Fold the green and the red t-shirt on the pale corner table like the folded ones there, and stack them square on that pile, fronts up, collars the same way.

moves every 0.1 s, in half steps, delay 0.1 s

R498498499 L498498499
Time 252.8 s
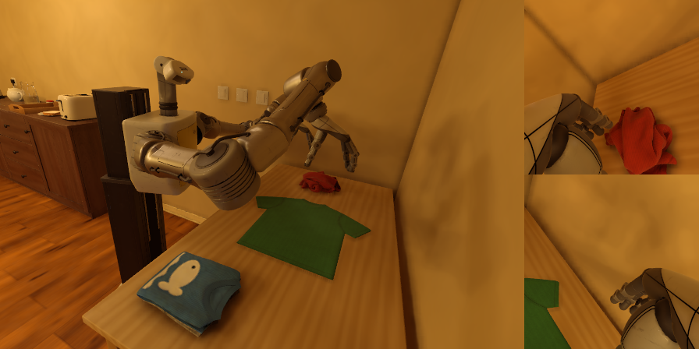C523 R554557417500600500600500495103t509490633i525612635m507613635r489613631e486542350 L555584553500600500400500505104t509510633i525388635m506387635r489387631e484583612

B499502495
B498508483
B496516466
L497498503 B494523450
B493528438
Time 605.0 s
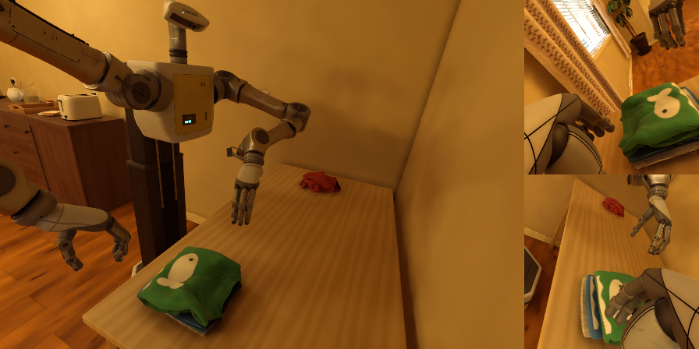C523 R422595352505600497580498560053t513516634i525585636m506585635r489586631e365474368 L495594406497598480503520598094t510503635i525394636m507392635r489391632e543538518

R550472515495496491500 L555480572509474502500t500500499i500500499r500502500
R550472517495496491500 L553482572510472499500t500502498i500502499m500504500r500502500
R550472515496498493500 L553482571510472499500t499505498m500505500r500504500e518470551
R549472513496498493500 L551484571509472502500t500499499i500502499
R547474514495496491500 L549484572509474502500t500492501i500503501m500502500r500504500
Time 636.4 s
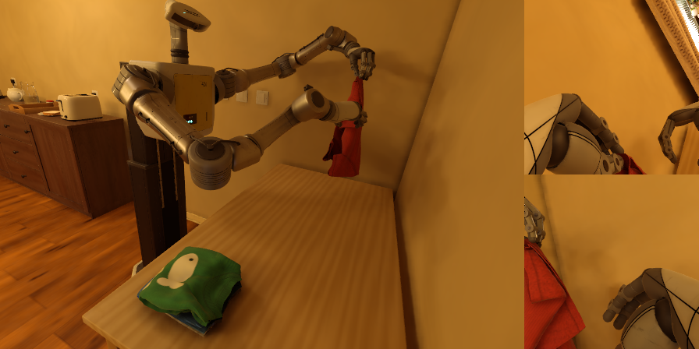C523 R582533470536554576592466480038t514524634i525578636m506578635r489578631e474551388 L596495503503589455468544584000t519450632i524437636m507440635r489445631e528489606

R539490529518496514500 Lt502477488
R537490527518496512500 Lt502477488
R534492526518496512500 Lt502477488
R529494523513496511500 Lt502477488
R524494518511498509500 Lt502477488
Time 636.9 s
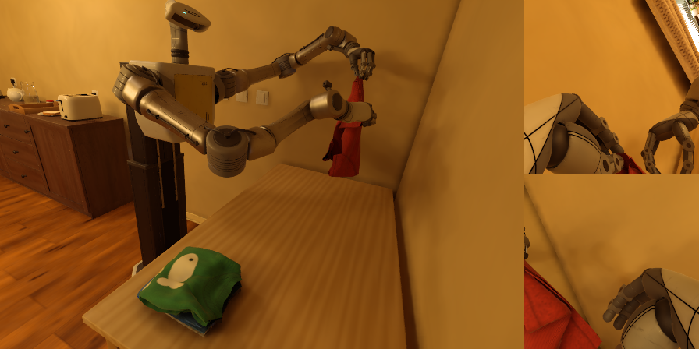C523 R592531477527545585596480480038t514524634i525578636m506578635r489578631e482545396 L596495503503589455469544584000t519450632i524437636m507440635r489445631e528489606

R513494511508500506500 Lt502477488
Lt502477488
R498496499 Lt502477488
Lt502477488
Lt502477488
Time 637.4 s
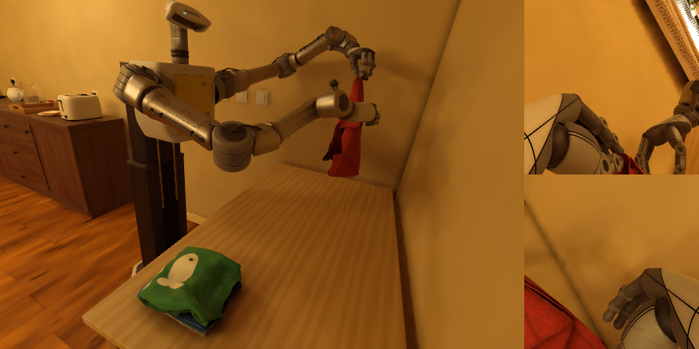C523 R595531479525542587597484480038t514524634i525578636m506578635r489578631e483544398 L596495503503589455469544584000t519450632i524437636m507440635r489445631e528489606

Lt502477488
Rt500499500i500501500m500501500r500501500 Lt502477488
R499502504500494500500 Lt502477488
R503504510502488501500 Lt502477488
R506506513503486503500t500498500i500501500m500502500r500502500 Lt502477488
R506506513503486503500t500499500m500501500r500501500 Lt502477488
R506508513503486503500t500498500i500503500m500503500r500502500e517456510 Lt502477488
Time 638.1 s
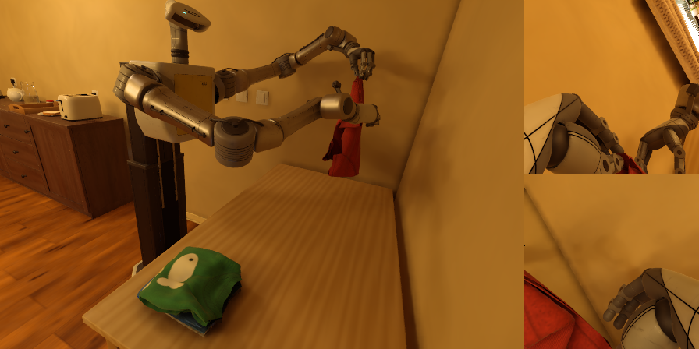C523 R596532481518541589598485487040t514522634i525579636m506579635r489580631e486538399 L596495503503589455469544584000t519450632i524437636m507440635r489445631e528489606

R506506513503486503500t500498500i500502500m500502500 Lt502477488
R504504513501486502500 Lt502477488
R500506516501488502500 Lt502477488
R496504522501488502500 Lt502477488
R492506523501488504500 Lt502477488
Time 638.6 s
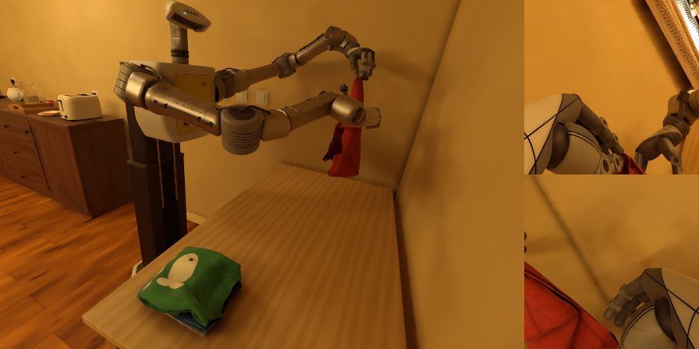C523 R597534486506540592599488499045t514520634i525581636m506582635r489581631e489533403 L596495503503589455469544584000t519450632i524437636m507440635r489445631e528489606

R490504524501488502500 Lt502477488
R490506524501488502500 Lt502477488
R490504517501492502500 Lt502477488
Lt502477488
R494496500 Lt502477488
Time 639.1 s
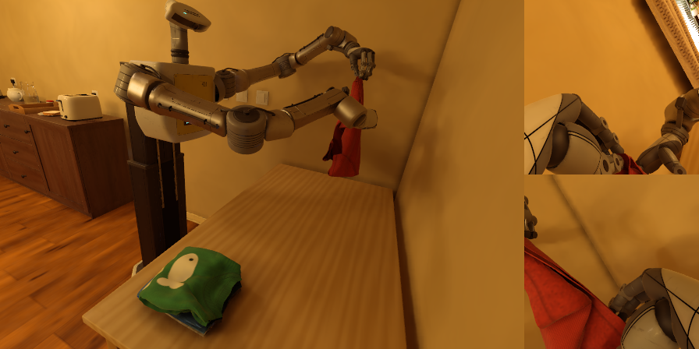C523 R596536491496539592599490508045t514520634i525581636m506582635r489581631e491534408 L596495503503589454469544584000t519450632i524437636m507440635r489445631e528489606

Lt502477488
Lt502477488
Rt500501500i500498500m500499500r500499500 Lt502477488
Rt500502500m500499500r500498500 Lt502477488
R496498499t501511499i499494499m500497500 Lt502477488
Rt500502500i500499500m500498500 Lt502477488
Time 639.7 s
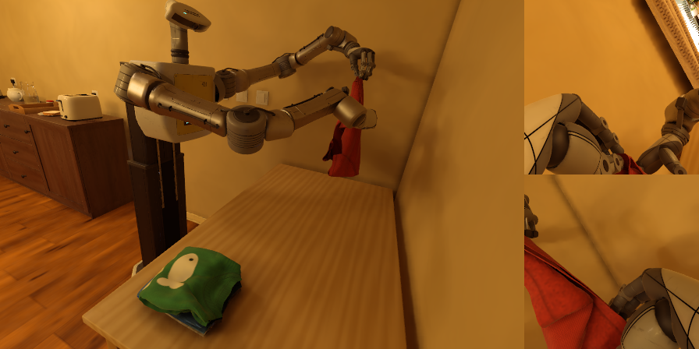C523 R596536491497539592599490508040t514523634i525579635m506580635r489580631e491534408 L596495503503589454469544584000t519450632i524437636m507440635r489445631e528489606

Rt500505500i500496500r500497500 Lt502477488
Rt500497500i500501500r500499500 Lt502477488
Rt500500501i500498500m500497500r500497500 Lt502477488
Rt500508499i500495499 Lt502477488
Rt502519496i499489498m500494499 Lt502477488
Rt500499500i500501500m500499500 Lt502477488
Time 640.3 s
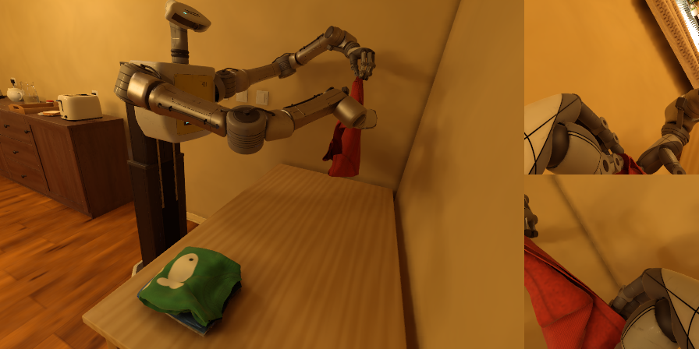C523 R596536491497539592599490508029t515529634i525573635m506576635r489576631e491534408 L596495503503589454469544584000t519450632i524437636m507440635r489445631e528489606

Rt499495501i500502501r500499500 Lt502477488
Rt498492502r500497500 Lt502477488
R496498501t500503500i500498500m500499500r500494500 Lt502477488
Rt500499500i500499500m500500501r499500500 Lt502477488
Rt500502500i500497500m500496500r500498500 Lt502477488
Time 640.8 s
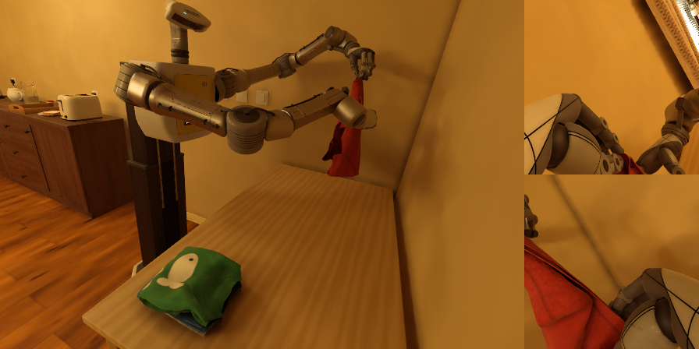C523 R596536491497539592599490508027t515531634i525572635m506575635r489572631e491534408 L596495503503589455469544584000t519450632i524437636m507440635r489445631e528489606

Rm500495500r500499500 Lt502477488
Rt501509498i500495499m500497499r500495500 Lt502477488
Rt500499500i500499500r500499500 Lt502477488
Rt500501500i500499500m500499500r500498500 Lt502477488
Rt500508498i499494499m500496500r500496500 Lt502477488
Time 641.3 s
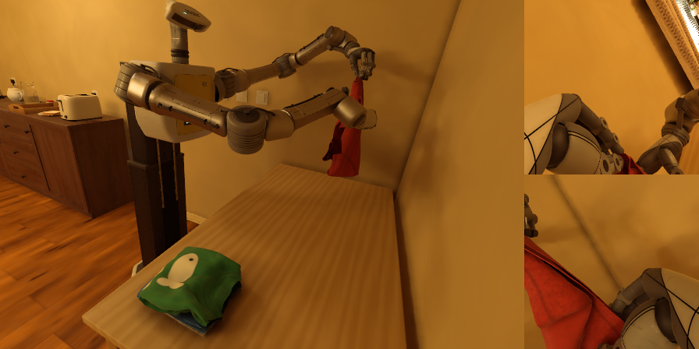C523 R596536491497539592599490508021t516533633i525569635m506571635r489570631e491534408 L596495503503589454469544584000t519450632i524437636m507440635r489445631e528489606

Rt502522493i499488496m500493498 Lt502477488
Rt503528489i498484494m500491497r500496500 Lt502477488
Rt502521491i499488495m500492497r500497500 Lt502477488
Rt500515494i499490497r500497500 Lt502477488
Rt501515493i499489496r500497500 Lt502477488
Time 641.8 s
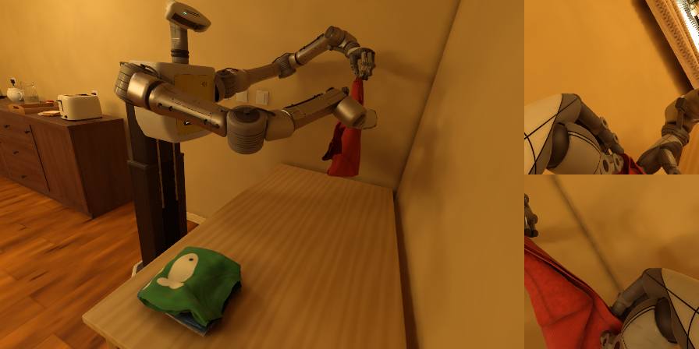C523 R596536491497539592599490508000t519548630i524562633m506562632r489564631e491534408 L596495503503589454469544584000t519450632i524437636m507440635r489445631e528489606

Rt501516493i499488496m500496499r500497500 Lt502477488
Rt501516492i498487495r500497500 Lt502477488
Rt501517492i498486495m500495499 Lt502477488
Rt501517492r500498500 Lt502477488
Rt501517492i498486495 Lt502477488
Rt501518492i498485495m500495499r500498500 Lt502477488
Rt501519492 Lt502477488
Rt501519491i498485494m500495498 Lt502477488
Rt502521491i498484494m499494498r500498500 Lt502477488
Rt502521490 Lt502477488
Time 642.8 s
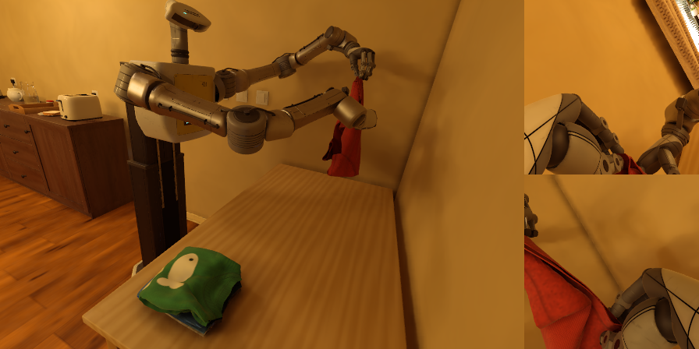C523 R596536491497539592599490508000t518548631i525561635m507560634r489558631e491534408 L596495503503589454469544584000t519450632i524437636m507440635r489445631e528489606

Rt502521490 Lt502477488
Rt502521490i496483493m500493497r500498500 Lt502477488
Rt502521490 Lt502477488
Rt502521490 Lt502477488
R494496500t502521490 Lt502477488
R492496500t502522490i497482493 Lt502477488
Rt502522489 Lt502477488
Rt502522489m500493497r500499500 Lt502477488
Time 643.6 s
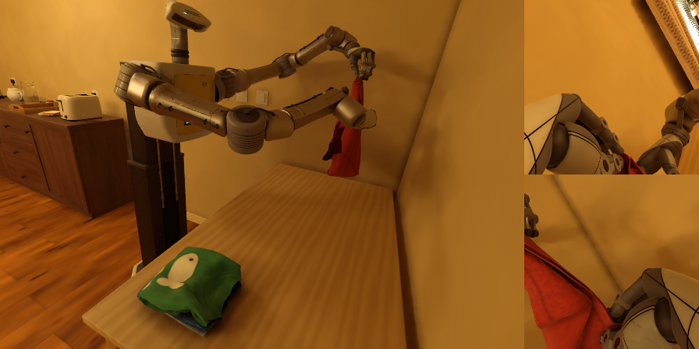C523 R595536492497539592599490508000t518549632i527560636m506559634r489555631e491534408 L596495503503589454469544584000t519450632i524437636m507440635r489445631e528489606

Rt502522489m500492497 Lt502477488
Rt502522489 Lt502477488
Rt502523489r500499500 Lt502477488
Rt502523489 Lt502477488
Rt502523489 Lt502477488
Rt502523488i494482492m499492496 Lt502477488
Rt502523488 Lt502477488
R495496495t502523488e502492501 Lt502477488
R485494483494508500500t502523488m500492496e493480473 L495500495498496501500t502477488
R473490470487514499500t502523488 L489504491499490502500t502477488
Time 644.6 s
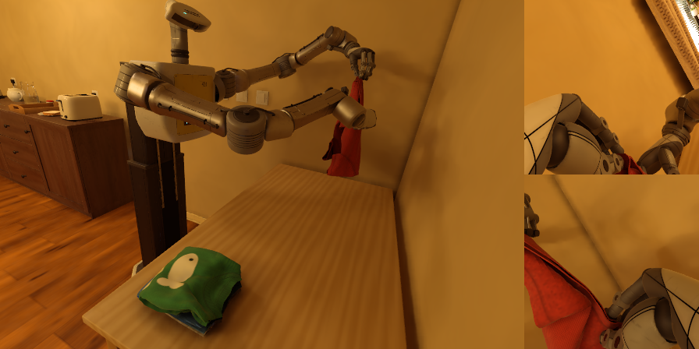C523 R595536491497539592599490508000t519549632i528560636m506558635r489554631e490532405 L596495503503589454468544584000t519450632i524437636m507440635r489445631e528489606

R463488463485518500500t502523488 L486506487499488502500t502477488
R461486463487518499500t502523488 L484504486499488502500t502477488
R462486467487518499500t502523488 L486506487499488502500t502477488
R464486466488518501500t502523488 L489508489499488502500t502477488
R464482466488518501500t502523488e478500467 L489510491499488502500t502477488
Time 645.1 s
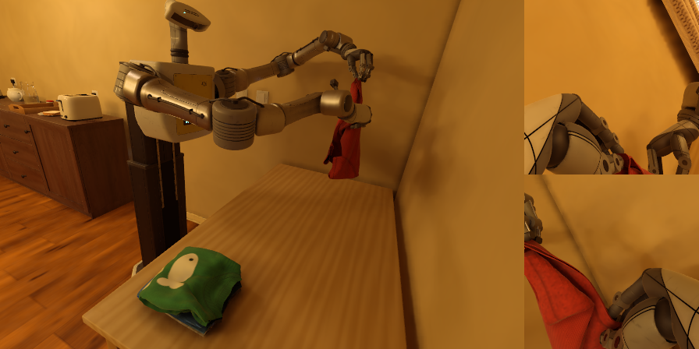C523 R588534482511551585599490493000t519549632i528560636m506558635r489554631e483528391 L593497500506588454458544579000t519450632i524437636m507440635r489445631e526488609

R463480464485518500500t502523488e479496468 L489506489496488501500t502477488
R463478463485520500500t502523488e479492470 L486506487496488501500t502477488
R462476461485520500500t502523488 L486506485497488503500t502477488
R460472461485520500500t502523488 L486508485499486502500t502477488
R460470459484522500500t502523488 L486510485499486502500t502477488
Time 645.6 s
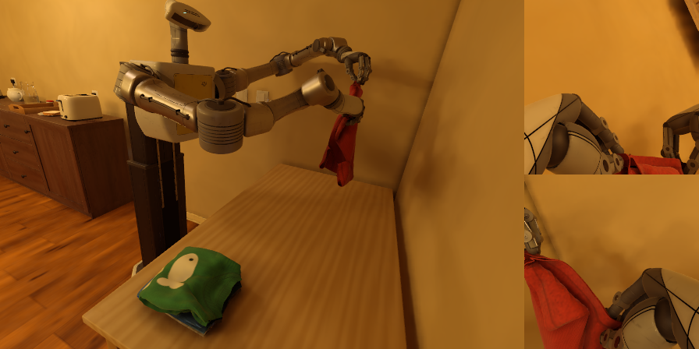C523 R579529472526561575596488476000t519549632i528560636m506558634r489554631e476527382 L591500497508587452449545573000t519450632i524437636m507440635r489445631e524487610

R460466461484522500500t502523488 L486510485499486502500t502477488
R461464465484520500500t502523488 L486510485497486503500t502477488e499496498
R464464468484520500500t502523488 L486508485497488503500t502477488
R467468472484520500500t502523488 L486506487497488503500t502477488
R471470477484520500500t502523488 L486508487499488502500t502477488
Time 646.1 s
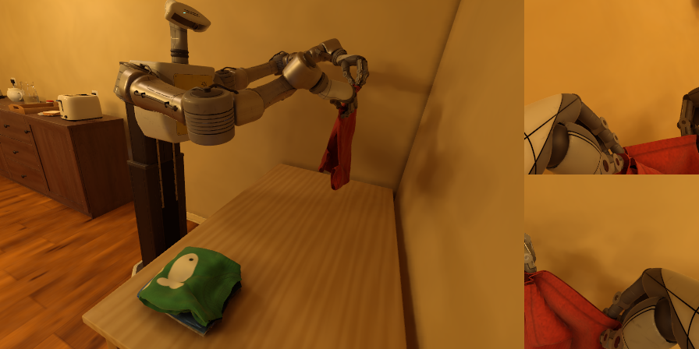C523 R571521462539570560590484460000t519549632i528560636m506558634r489554631e473519378 L589503494512587452439545566000t519450632i524437636m507440635r489445631e523486611

R474472480484518502500t502523488 L486510487499488502500t502477488
R475470484486518502500t502523488e502456501 L488508487499488502500t502477488
R475472484486518502500t502523488e504456505 L488506487499490502500t502477488
R475472486487518499500t502523489e504462507 L487506489498490501500t502477488
R476474488488516501500t502523489e505464509 L487508489498490501500t502477488
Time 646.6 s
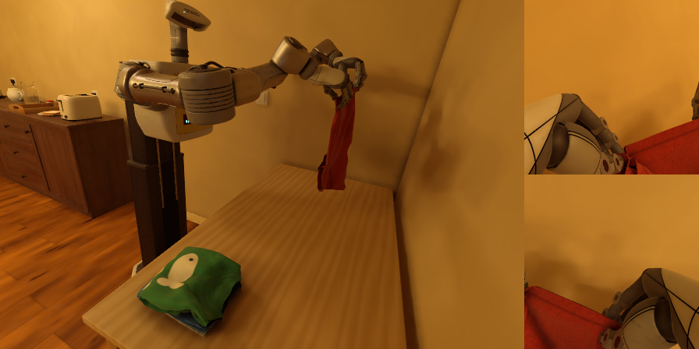C523 R565515457547577543582478447000t519549632i528560636m506558634r489554631e473509378 L586505491515586452432544558000t519450632i524437636m507440635r489445631e525488610

R478474489486516502500t502523489 L489506489499488502500t502477488
R481472491485518500500t502523488 L489504489497488503500t502477488
R482472495485518500500t502523488 L489506489499490502500t502477488
R483474498488516501500t502523488 L491504490499490502500t502477488
R489484499492510500500t502523488 L492502494t502477488
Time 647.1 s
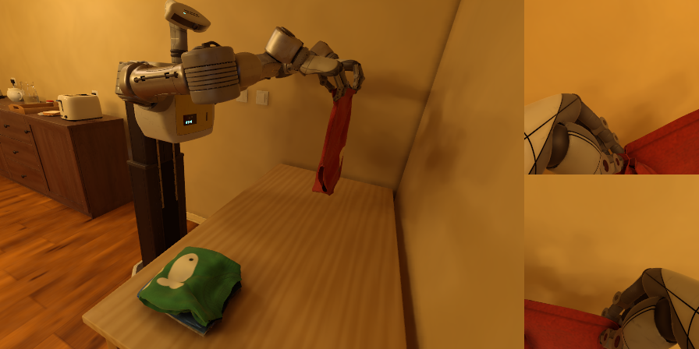C523 R561508454553581526574472438000t519549632i528560636m506558634r489554631e475499382 L584507488518586452426543551000t519450632i524437636m507440635r489445631e527490609

R493494498t502523488 L495500497t502477488
Rt502523488 Lt502477488
Rt502523488 Lt502477488
Rt502523488 Lt502477488
Rt502523488 Lt502477488
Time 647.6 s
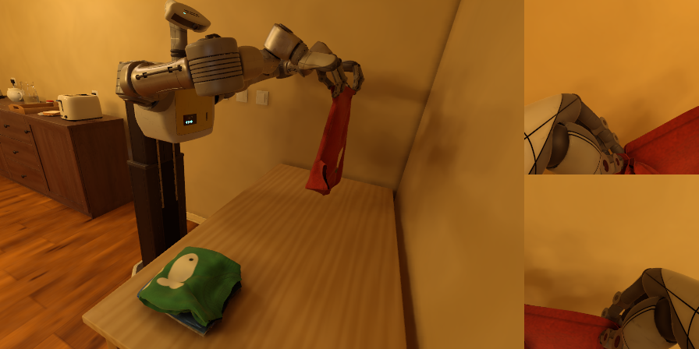C523 R560507454553582522572470437000t519549632i528560636m506558634r489554631e476498383 L584508488518586452424543549000t519450632i524437636m507440635r489445631e527490608

Rt502523488 Lt502477488
Rt502523488 Lt502477488
Rt502523488 Lt502477488
Rt502523488 Lt502477488
Rt502523488 Lt502477488
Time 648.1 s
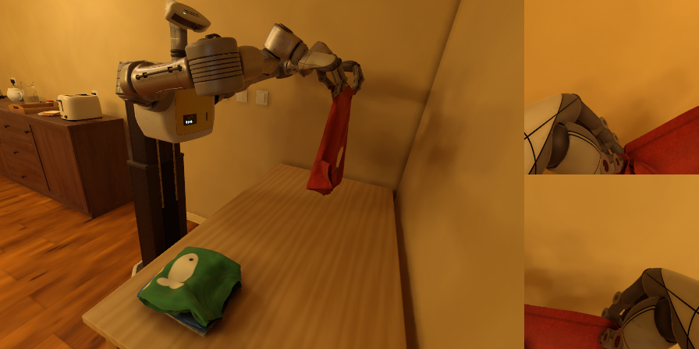C523 R560507454553582522572470437000t519549632i528560636m506558634r489554631e476498383 L584508488518586452424543549000t519450632i524437636m507440635r489445631e527490608

Rt502523488 Lt502477488
Rt502523488 Lt502477488
Rt502523488 Lt502477488
Rt502523488 Lt502477488
Rt502523488 Lt502477488
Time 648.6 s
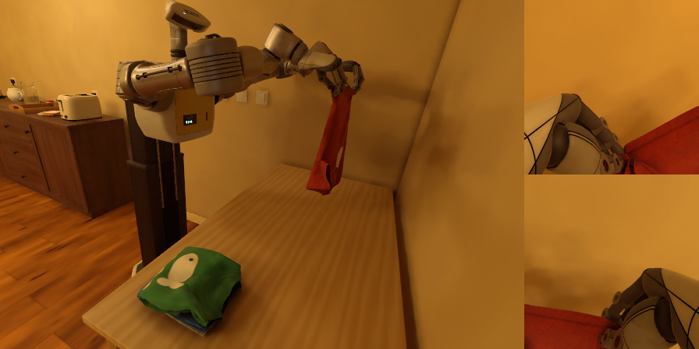C523 R560507454553582522572470437000t519549632i528560636m506558634r489554631e476498383 L584508488518586452424543549000t519450632i524437636m507440635r489445631e527490608

Rt502523488 Lt502477488
Rt502523488 Lt502477488
Rt502523488 Lt502477488
Rt502523488 Lt502477488
Rt502523488 Lt502477488
Rt502523488 Lt502477488
Rt502523488 Lt502477488
Rt502523488 Lt502477488
Rt502523488 Lt502477488
R496498501t502523488 Lt502477488
R489498513501500502500t502523488 L499498502506510498500t502477488
R479498529501498504500t502523488 L502498506514522498500t502477488
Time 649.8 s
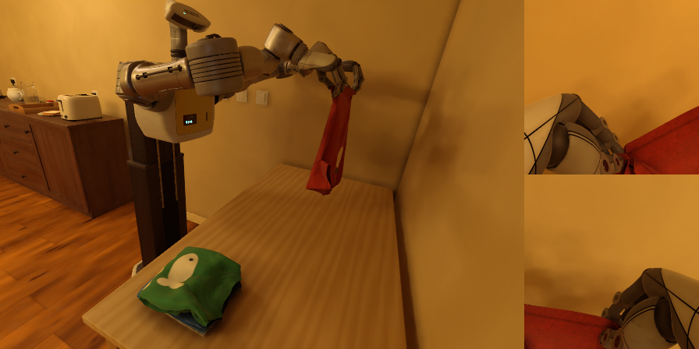C523 R560508455553582522572471437000t519549632i528560636m506558634r489554631e476498383 L584508488517586453426543551000t519450632i524437636m507440635r489445631e527490608

R473500538502496506500t502523488 L502498508518528497500t502477488
R473502538502496506500t502523488 L502498506518528497500t502477488
R475504538500496506500t502523489e514490519 L501502504518528497500t502477488
R477504537500496506500t502523489e514490521 L501502502518528497500t502477488
R478506539502494506500t502523488e514496521 L501502502518530497500t502477488
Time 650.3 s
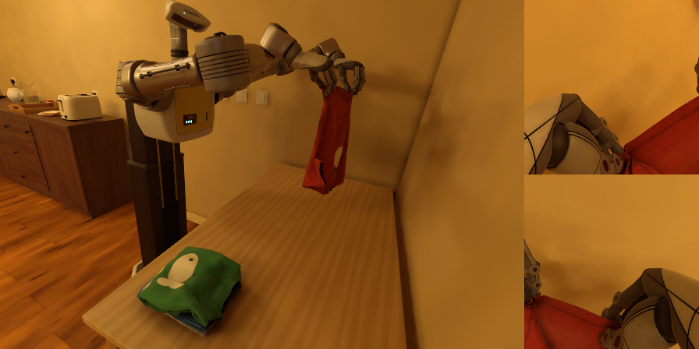C523 R554509466548585524575475439000t519549632i528560636m506558634r489554631e480496388 L585509490509593463442535574000t519450632i524437636m507440635r489445631e527485606

R478506539502494506500t502523488r500499500e514498521 L499504502518530497500t502477488
R477506537502496506500t502523488 L498504501517528495500t502477488
R477506537500496506500t502523488 L498506499517528495500t502477488
R480508541500500506500t502523488 L495508497516528498500t502477488e521498469
R481510545502504506500t502523488 L493510498513524501500t502477488
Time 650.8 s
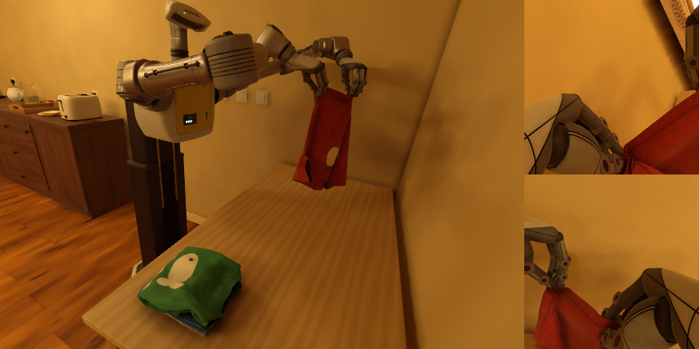C523 R550511476542587526579480442000t519550632i528560636m506558634r489553631e484495395 L585511491503597476465524590000t519450632i524437636m507440635r489445631e531484600

R480512549502508506500t502523489e521480546 L492512500511522501500t502477488
R481514551500508508500t502523489e515460546 L488514501511522501500t502477488
R481516551500508508500t502523488e509448549 L486518502511522501500t502477488
R482518547500508508500t502523488e509456547 L486520502511522501500t502477488
R483522542502508506500t502523488m500491496e511472547 L485522500511522501500t502477488
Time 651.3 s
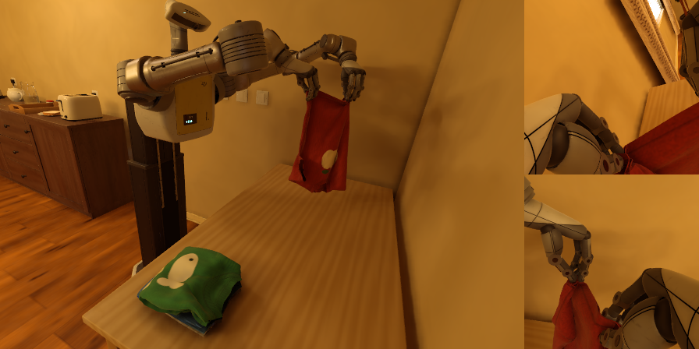C523 R546516489538589524575485436000t519550632i528560636m506558634r489553631e488485407 L583516492498599484483515597000t519450632i524437636m507440635r489445631e534486596

R485524537502508506500t502523488e510478545 L485524498511522501500t502477488
R487526528500508508500t502523488e504474538 L487526497511522501500t502477488
R487526520500508508500t502523488e504482530 L489526497511520501500t502477488
R488530510502506506500t502523488 L490530494509516502500t502477488
R489534499502504506500t502523488 L489536491505510505500t502477488
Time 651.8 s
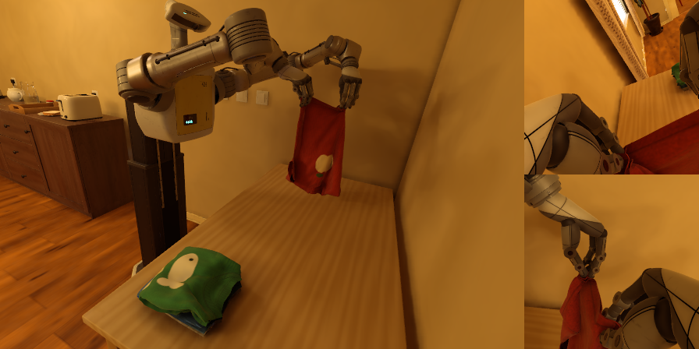C523 R543523496535591522571490431000t519550632i528560636m507558635r489553631e490481416 L580523492495600494501506600000t519450632i524437636m507440635r489445631e537488591

R487542491500502506500t502523488 L488542485504506505500t502477488
R486546485500502506500t502523488 L486546479503504503500t502477488
R484552480500502506500t502523488 L482550474503504503500t502477488
R483552478502504506500t502523488 L479554470501504504500t502477488e516518477
R482554474502502506500t502523488 L480554466501504504500t502477488
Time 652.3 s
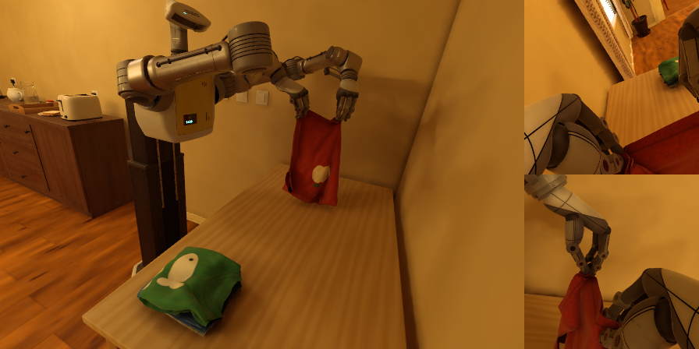C523 R540536492530593522570494429000t519550632i528560636m507558635r489553631e491488413 L577536487491600497505504600000t519450632i524437636m507440635r489445631e540493588

R482556472500502506500t502523488 L480554466503504503500t502477488
R483556469500504506500t502523488e498530478 L480556464503504503500t502477488
R483556467t502523488 L481556460t502477488
R479556462499504504500t502523488 L478556456501502502500t502477488
R477558454499504504500t502523488 L474558451501502504500t502477488
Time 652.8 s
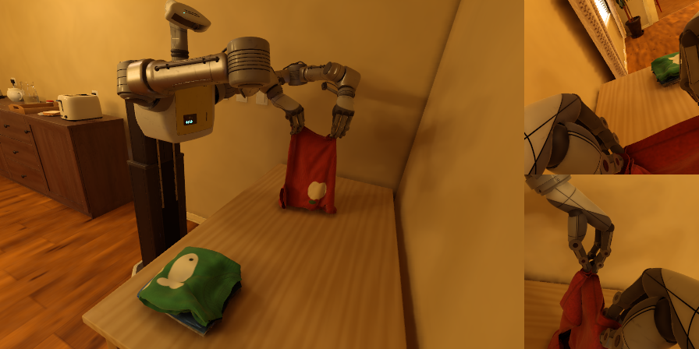C523 R536551484527594521568497427000t519550632i528560636m507558635r489553631e490497406 L572551477488599499508502600000t519450632i524437636m507440635r489445631e544499581

R474558449t502523488 L475558447501502504500t502477488e519528455
R474558445501504502500t502523488 L474560443501502504500t502477488e519526449
R471562441499506502500t502523488 L471560440t502477488
R470564438499506504500t502523488e475540447 L468562436501502502500t502477488
R469566434499504504500t502523488 L467564432501502502500t502477488
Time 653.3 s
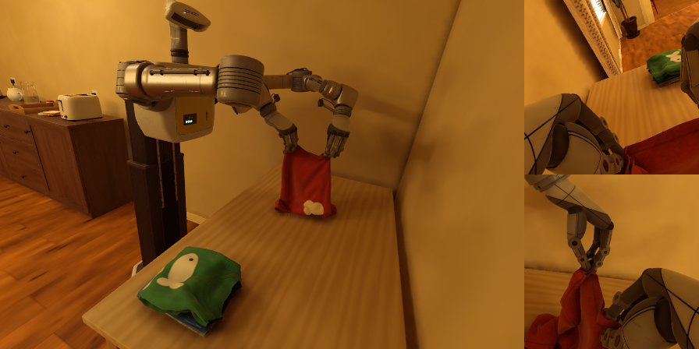C523 R530567470525595520565499424000t519550632i528560636m507558634r489553631e486507394 L566567463484599501510501600000t519450632i524437636m507440635r489445631e549506569

R469562432t502523488 L468562430501502502500t502477488
R477542453499502502500t502523488e474546457 L477542453t502477488
Rt502523488 L488516480500500500500t502477488
Rt502523488 Lt502477488
Rt502523488 Lt502477488
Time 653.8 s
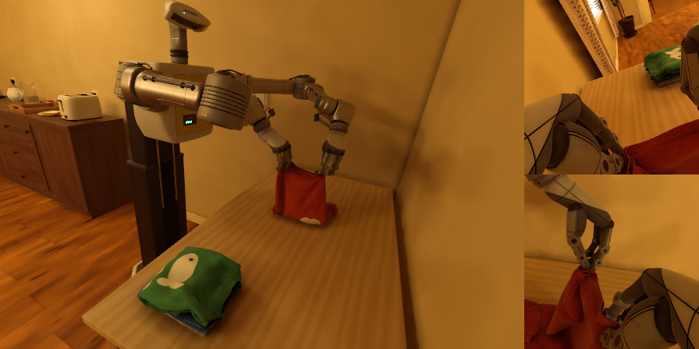C523 R525576461524595519564500423000t519550632i528560636m507558634r489553631e480515386 L561576453483599501511500599000t519450632i524437636m507440635r489445631e550511560

Rt502523488 Lt502477488
Rt502523488 Lt502477488
R499500496t502523488 Lt502477488
R499500498t502523488 Lt502477488
R499500498t502523488 Lt502477488
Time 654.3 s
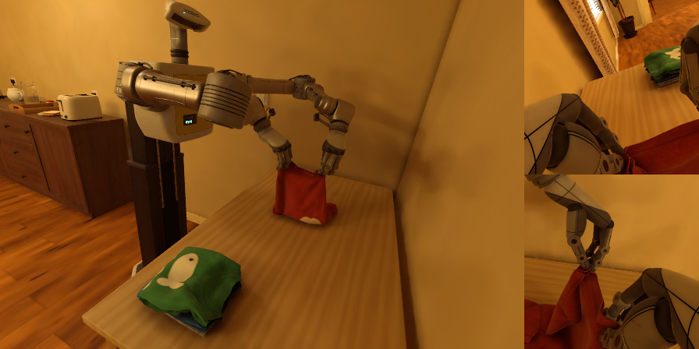C523 R526576461523595519564500423000t519550632i528560636m507558634r489553631e480515386 L561576453483599501511501599000t519450632i524437636m507440635r489445631e550511560

R498498501t502523488 Lt502477488
Rt502523488 Lt502477488
Rt502523488 Lt502477488
Rt502523488 Lt502477488
Rt502523488 Lt502477488
R495502495t502523488 L496502495t502477488
R487524475502502499500t502523488 L487522475502500499500t502477488
R477546453504504499500t502523488 L474546451501500498500t502477488e506520446
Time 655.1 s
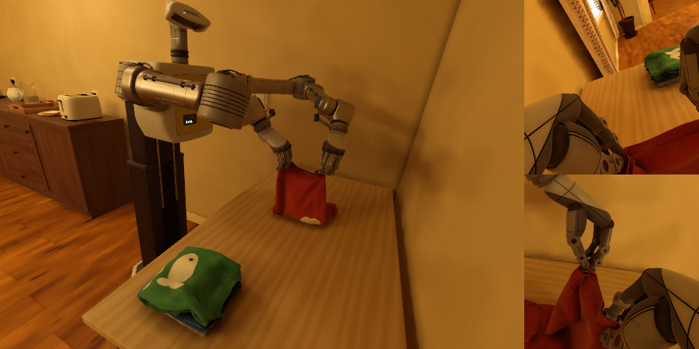C523 R525578459524595519564500423000t519550632i528560636m507558634r489553631e479516384 L561578452483599501511500599000t519450632i524437636m507440635r489445631e551512558

R468558438504506499500t502523488 L466558437t502477488
R468558436504506501500t502523488e451534451 L467556434501500496500t502477488
R469558440502506501500t502523488e450534454 L467558441503500495500t502477488
R470554444502506501500t502523488e449532458 L470554444t502477488
R471552446502506501500t502523488e448532460 L471552446501500496500t502477488
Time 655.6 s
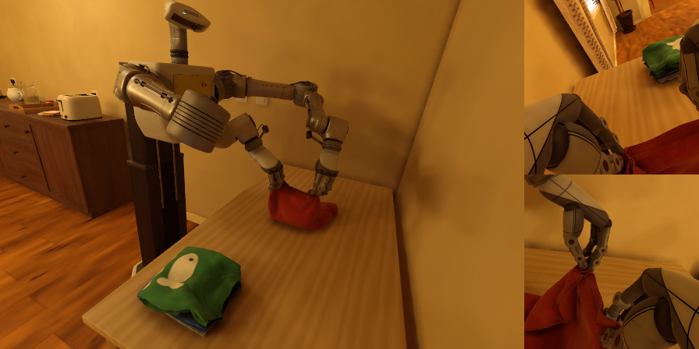C523 R518593444524595521560502420000t519550632i528560636m507558634r489553631e466526372 L553593436485599504511498599000t519450632i524437636m507440635r489445631e551519542

R473552447502506501500t502523488e445530459 L471550446t502477488
R473550447502506501500t502523488e446524463 L471548446501500496500t502477488
R473548447502506499500t502523488e438536463 L473546447t502477488
R474546451504506499500t502523488e431550467 L472546450501500498500t502477488
R475544453502506499500t502523488e436540470 L475544453501500498500t502477488
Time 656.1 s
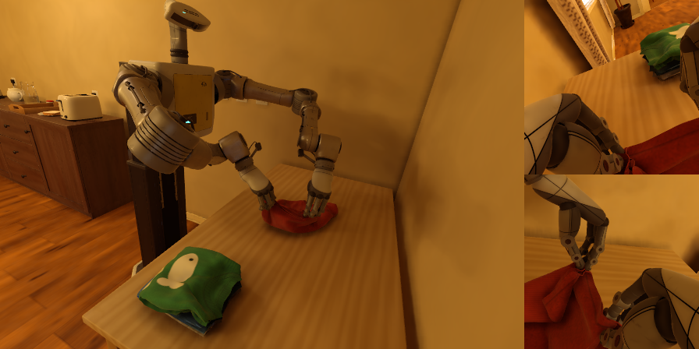C523 R511606430525594522556505417000t519550632i528560636m507558634r489553631e451535363 L546606422487599505511496599000t519450632i524437636m507440635r489445631e547527527

R477542453501506498500t502523488e444526476 L475542453503500497500t502477488
R477540454501506498500t502523488e450514478 L475540455t502477488
R476540457502508499500t502523488e453512480 L475538455501500498500t502477488
R476540457502508499500t502523488e453510482 L478538456501500498500t502477488
R478536458501506498500t502523488e456508485 L478536458503500497500t502477488
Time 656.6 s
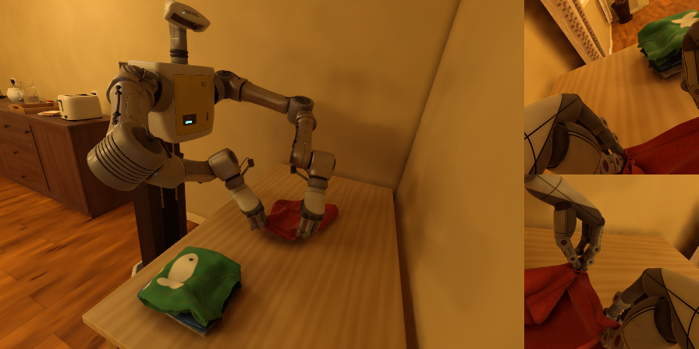C523 R505617418527594523551506414000t519550632i528560636m507558634r489553631e437540358 L540617410489599508511493599000t519450632i524437636m507440635r489445631e541534512

R478534458501506498500t502523488 L477536461503500497500t502477488
R479534460502506499500t502523488e451516487 L477532463503500497500t502477488
R480530464502506499500t502523488e448526492 L480528466t502477488
R488518478t502523488e465518495 L488516478t502477488
R494506493t502523488 L494506493499500498500t502477488
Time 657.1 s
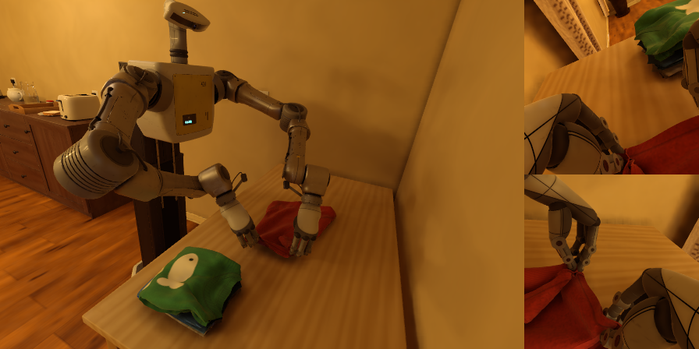C523 R500626408529593523547507412000t519550632i528560636m507558634r489553631e425544355 L535625400490599511511490599000t519450632i524437636m507440635r489445631e533540501

R501498502t502523488 Lt502477488
Rt502523488 Lt502477488
Rt502523488 Lt502477488
Rt502523488 Lt502477488
R499498504t502523488 L499496504t502477488
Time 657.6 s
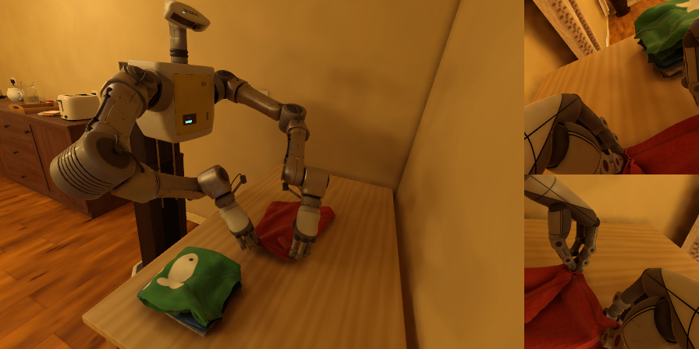C523 R500626408529593523547507412000t519550632i528560636m507558634r489553631e425544355 L536625400491599511511490599000t519450632i524437636m507440635r489445631e533540501

R500496506t502523488 Lt502477488
Rt502523488 Lt502477488
Rt502523488 Lt502477488
Rt502523488 Lt502477488
Rt502523488 Lt502477488
Rt502523488 Lt502477488
R499502502t502519491i494483493m499493497r500501500 L497502505t502481491i498518493m499507497r500499500
R499508502t500508497i495489496m499496499r500503500 L497506505t500492497i499512496m499504499r500497500
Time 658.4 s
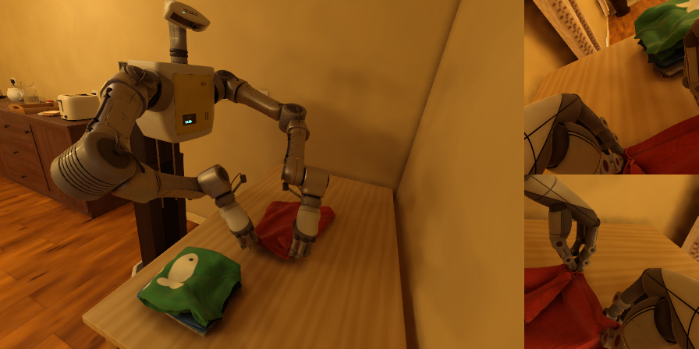C523 R500625409529593523547507412000t519550632i528560636m507558634r489553631e426545355 L536625400491599511511490599000t519450632i524437636m507440635r489445631e534540501

R499510502t498493501i497499499m500503500r500509500 L499508502t498508501i500502498m500498500r500492500
R499508502t498489502i499503499m500505500r500506500 L499506502t498513502i500499499m500496500r500494500
R499504502t498489502i499501499m501505500r500507500 L499504502t498513502i499500499m501497500r500494500
R499502502t498491502i500503500m500503501 L499502502t498510502i500498501m500498501
Ri500503500m500503500r500505500 L499500502i500497500m500497500r500495500
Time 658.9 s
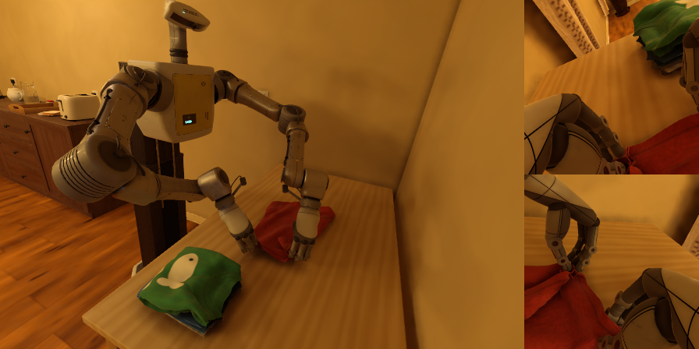C523 R500628409529593523547507412007t517539634i525562635m507562635r489561631e425546356 L536627400491599511511490599009t517462634i525437635m507437635r489437631e533542501

Rt499495500i500506500m500506500r500507500 Lt499506500i500494500m500494500r500493500
Rt499493499i500508500m500509500r500509500 Lt499507500i500491500m500491500r500491500
Rt499491499i500510500m500510500r500510500 Lt499508499i500491500m500491500r500491500
hold
Rm500504500r500504500
